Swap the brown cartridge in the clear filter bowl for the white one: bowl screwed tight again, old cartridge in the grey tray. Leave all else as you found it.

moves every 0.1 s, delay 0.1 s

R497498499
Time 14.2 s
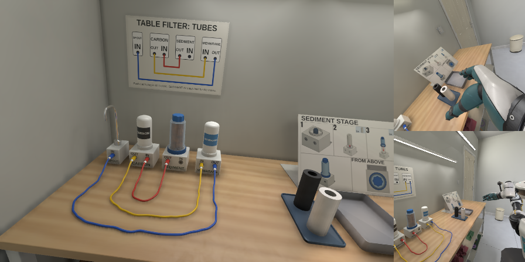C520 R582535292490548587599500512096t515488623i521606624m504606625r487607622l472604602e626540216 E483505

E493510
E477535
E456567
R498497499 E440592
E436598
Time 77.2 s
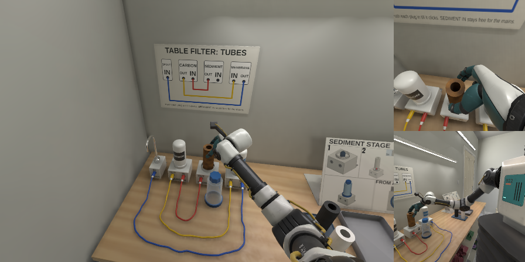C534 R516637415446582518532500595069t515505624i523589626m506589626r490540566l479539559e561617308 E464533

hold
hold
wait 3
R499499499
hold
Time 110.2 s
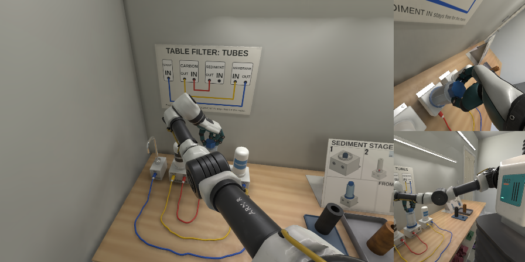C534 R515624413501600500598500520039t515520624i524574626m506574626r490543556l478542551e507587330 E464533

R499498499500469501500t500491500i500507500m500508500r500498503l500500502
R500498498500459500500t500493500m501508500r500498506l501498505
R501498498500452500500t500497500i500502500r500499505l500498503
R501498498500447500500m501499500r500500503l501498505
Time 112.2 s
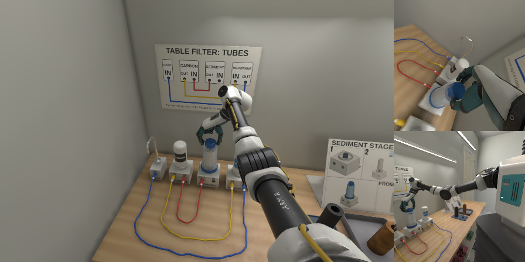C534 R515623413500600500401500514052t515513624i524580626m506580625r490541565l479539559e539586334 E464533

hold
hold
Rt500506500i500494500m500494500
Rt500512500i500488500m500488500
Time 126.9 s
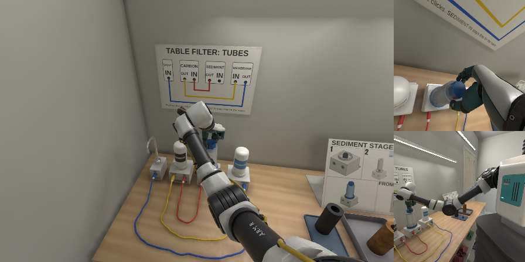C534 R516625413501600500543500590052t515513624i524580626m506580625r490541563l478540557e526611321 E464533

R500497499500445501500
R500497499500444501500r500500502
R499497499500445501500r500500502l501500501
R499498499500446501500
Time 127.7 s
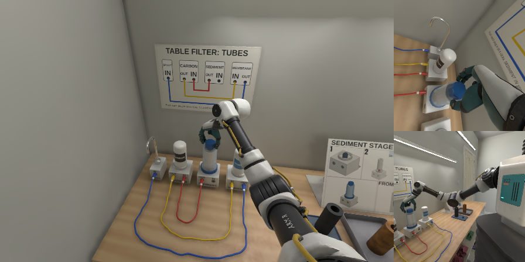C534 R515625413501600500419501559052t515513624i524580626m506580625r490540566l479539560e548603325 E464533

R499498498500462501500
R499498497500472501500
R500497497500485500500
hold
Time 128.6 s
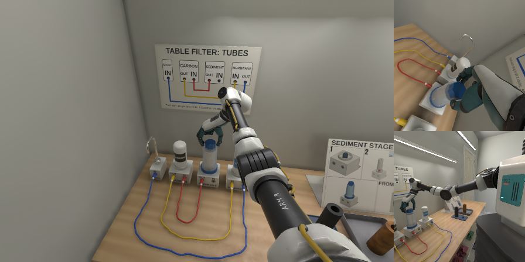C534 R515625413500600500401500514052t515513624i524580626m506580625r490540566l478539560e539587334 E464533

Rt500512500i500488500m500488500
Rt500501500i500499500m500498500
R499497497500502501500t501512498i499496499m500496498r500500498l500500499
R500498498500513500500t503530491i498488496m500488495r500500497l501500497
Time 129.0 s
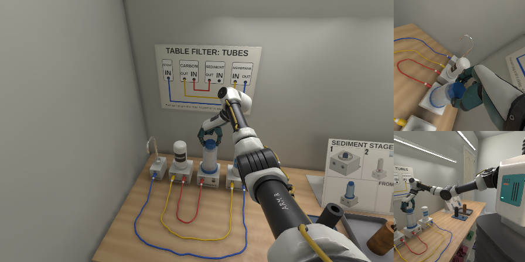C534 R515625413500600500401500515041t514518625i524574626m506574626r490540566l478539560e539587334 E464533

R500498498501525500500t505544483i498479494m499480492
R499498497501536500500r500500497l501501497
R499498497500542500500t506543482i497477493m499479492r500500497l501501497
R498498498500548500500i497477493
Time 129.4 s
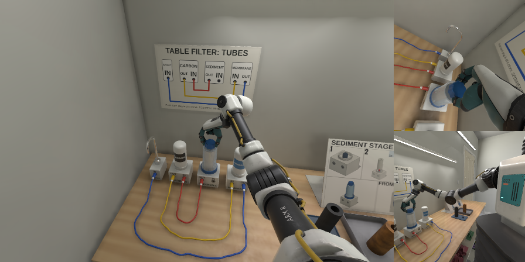C534 R515625413500600500413500549035t513522624i524572625m505572625r490540563l479539557e546597329 E464533

R498498498500552500500r500500497l500500498
R498498498500555500500t507541484i498478494m500480493r500500497l500500498
R499498498500556500500t507538485i498479494m500481493l500500498
R499498498500558500500t507536487i498481495m500482494r500501497l500501498
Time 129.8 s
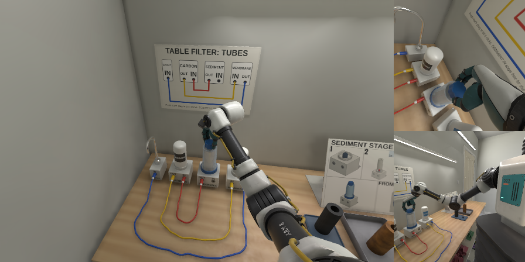C534 R515625413500600500466500594035t513522624i524572625m505572625r490540559l479540554e546609321 E464533

R498498498500559500500t506533488i497482495m500484494l500501498
R498498499500559499500t506531490i497483496m500485495
R498498499499559499500t506530490i497484496m500486495r500501499l500501499
R499498498499556499500t506530491
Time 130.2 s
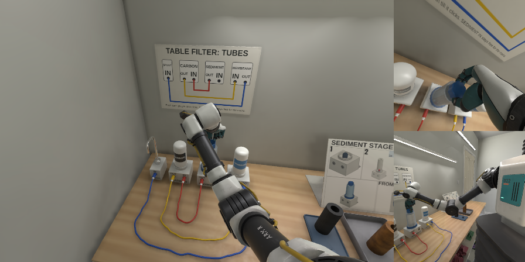C534 R515625413499600500544500590036t513521624i524572625m506572625r490541557l478541552e528612320 E464533

R499498498499552499500t506529491m500486496r499502499
R499498498499548499500t506530490
R498498498499540499500t505532490m500485495
R498498499499533499500t506533489i499483496
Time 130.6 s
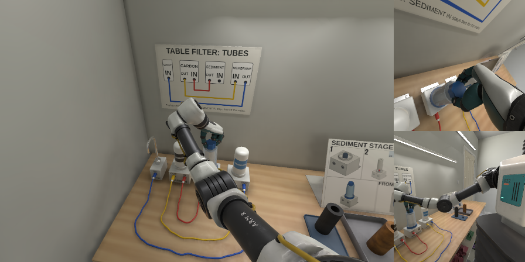C534 R516625413499600500592501540036t514521624i523572625m505572625r490542556l478541551e513600326 E464533

R499498498499522499500t506534488i498482495m500483494
R499497498500511500500
hold
hold
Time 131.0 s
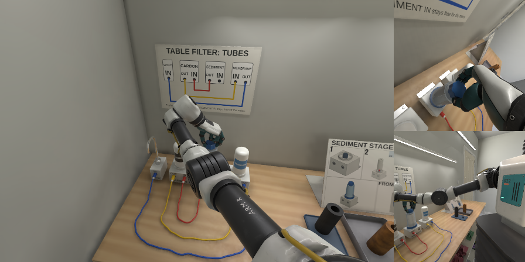C534 R516625413500600501599500515036t513522624i523572625m505572625r490542556l478541551e507587330 E464533

R500498498500500500500
hold
hold
hold
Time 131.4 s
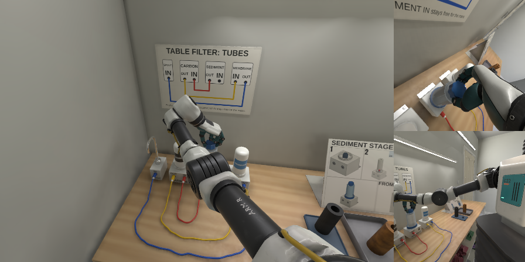C534 R516625413500600501599500515036t513522624i523572625m505572625r490542556l478541551e507587330 E464533

Rt505528492i499485497m500487496
R499497498499498500500t502511498i500494499m500495499
R499497498499494500500t500499500i500501500m500501500
R499498498499488500500t500497500i499503500m500503500
R499498498499478500500t500496500i499505500m500505500
R499498498499469500500t501491500i500508500m501508500r500498503l500499503
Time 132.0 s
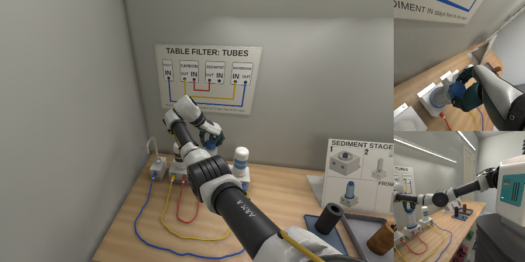C534 R516625413500600501597500522040t513519624i523574625m505574625r490542556l478541551e508590329 E464533

R500498498499459500500t501493500i501507500m501508500r500498506
R500498498500452500500t501497500i501502500m501503500r500498506l501498506
R500498498500447500500m500499500r500500503
R501498498500445500500r500500502l500500503
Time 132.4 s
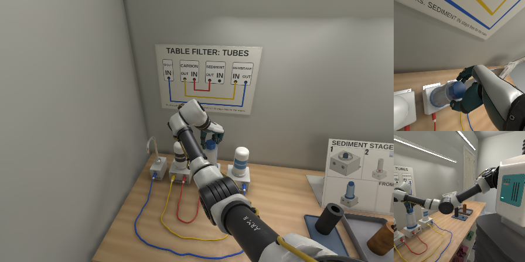C534 R515625413500600500573500568055t514512624i524582625m506582625r490540561l478540555e517605323 E464533

R500497498500445501500t501501500r500500502l500500502
R500498498500445501500l500500502
R499498499500444501500r500500502
R499498499500444501500r500500502
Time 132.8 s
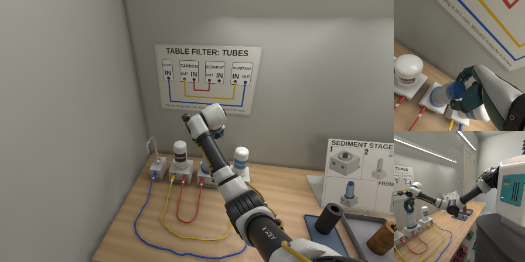C534 R515625413501600500507500600052t515513624i524580626m506580625r490540564l478539558e535612320 E464533

R500497499500446501500
R500497498500447501500
R500497499500449502500
R500497499500451502500
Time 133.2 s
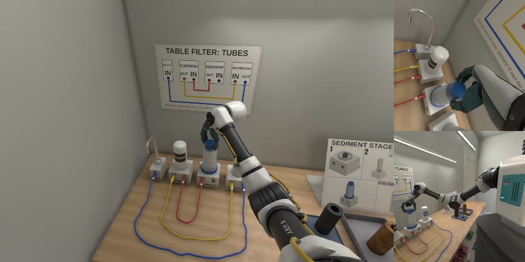C534 R515626413502600500437501578052t515514624i524580626m506580625r490540566l478539559e548606323 E464533

R500497499500456501500
R499497499500462501500
R498497498500472500500
R499497497500485500500
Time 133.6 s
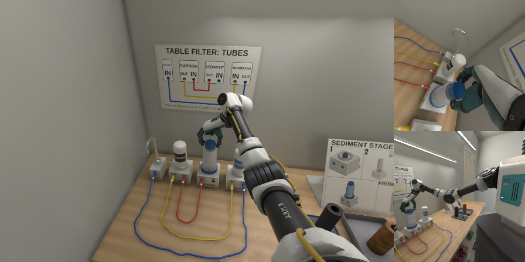C534 R515626413500600500404500527052t515514624i524580626m506580625r490540566l478539559e542593332 E464533

hold
hold
hold
hold
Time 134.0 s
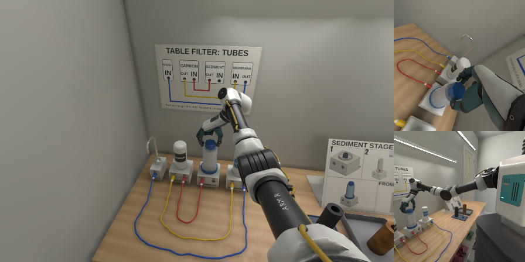C534 R515625413500600500401500514052t515514624i524580626m506580625r490540566l478539559e539587334 E464533

hold
Rt500511500i500489500m500489500
Rt500512500i500488500m500488500
Rt500501500i500498500m500498500
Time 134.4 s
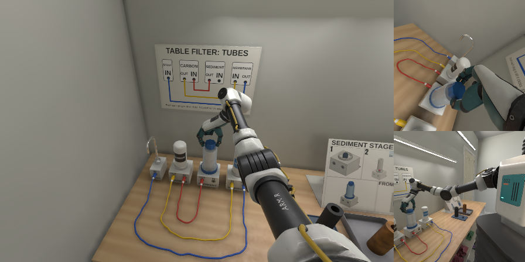C534 R515625413500600500401500514043t515517624i524575626m506575626r490540566l478539559e539587334 E464533

R500498498500502500500t501511498i499498499m500499498r500500499l501500499
R500498498500513500500t502529492i498490497m500491496r500500497l501500498
R500498498500525500500t504543483i498481494m500482492
R499498497500536500500t504541484i498480495m500483494r500500497l501500497
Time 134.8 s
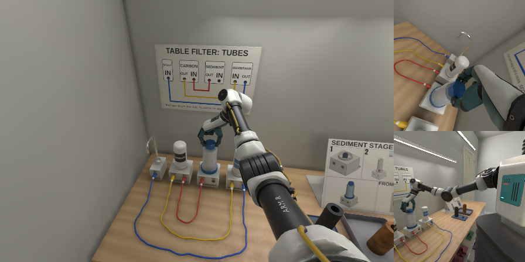C534 R515626413500600500405500530037t515521624i524573625m506572624r490540563l479539557e543594331 E464533

R499498498500543500500t505543482i497477493m499479492r500500497
R498498498500548500500l501500498
R498498498501551500500i497477493r500500497l500500498
R498498498501554500500l500500498
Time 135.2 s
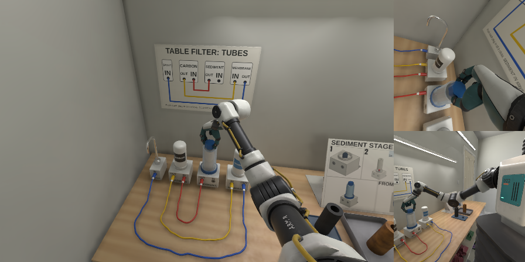C534 R515626413500600500441500581036t515522624i523573625m505572624r490540561l479540555e549607323 E464533

R499498499500556500500t505541483m501480493r500501497l500500498
R499498499500559500500t504540484i498478494l500501498
R499498499500559500500t504539485i497479494m500481493r500501498l500501498
R499498499500559499500t504538486i497480495m499481494r500501498
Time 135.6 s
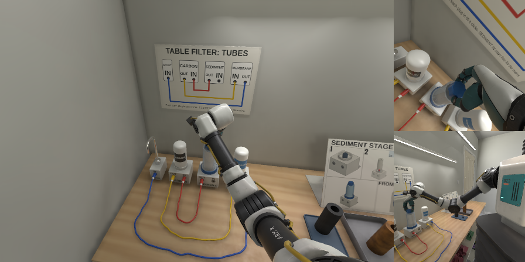C534 R515626413499600500505500600036t514522624i525572625m506572625r490541558l479540553e539612320 E464533

R499498499499559499500t505536487i497481495m499482494l500501499
R499498499499557499500t505535488i498482495m500483494r500501499
R499498498499552499500t505534488r500502499l500501499
R499498498499547499500t505533489i498483496m501484495
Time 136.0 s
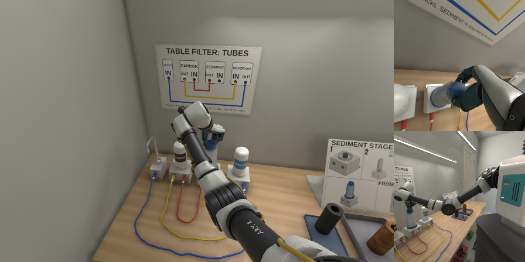C534 R516626413499600500574501567036t514521624i524572625m505572625r490542556l478541551e519607322 E464533

R499498498499540499500t505532490
R499497498500532499500
R499497498500523500500m499484495
R499498498499512500500t505531490i497484496m499485495
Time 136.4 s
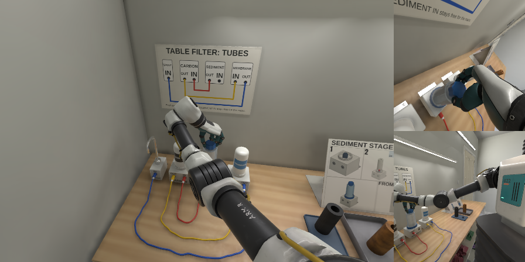C534 R516626413500600501598500522036t514521624i525572625m507573625r490543556l478542551e508592328 E464533

Rt506531490
hold
Rt506534488i498482495m500483494
Rt504527493i498486497m500487496
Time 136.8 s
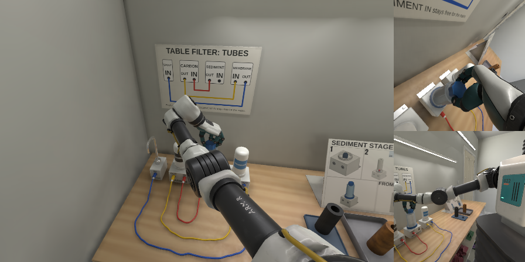C534 R516626414500600500599500515036t514521624i524573625m506572625r490543556l478542551e507586330 E464533

Rt501509498i499495499m500495499
R499497497500499500500t500499500i500501500m500501500
R499497497500494500500t500497500i500503500m500503500
R499498497499488500500t500495500i500505500m500505500
R500498497499479500500t500492500i500508500m500508500r500498504l500499504
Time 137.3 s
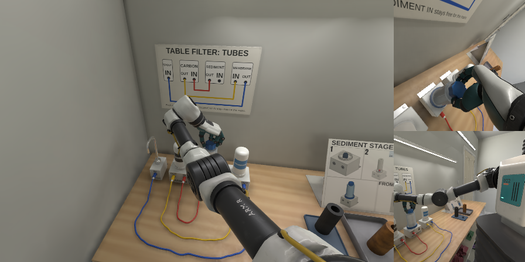C534 R515626413500600501598500520042t514519624i524575626m505575625r490543556l478542551e507588329 E464533

R500499497499469500500t501494500i500505500m501507500l500499503
R501499498500459500500t501497500i500502500m501502500r500498507l501498506
R501498498500452501500t501500500i500499500l500499503
R501498498500447501500t500501500l500500503
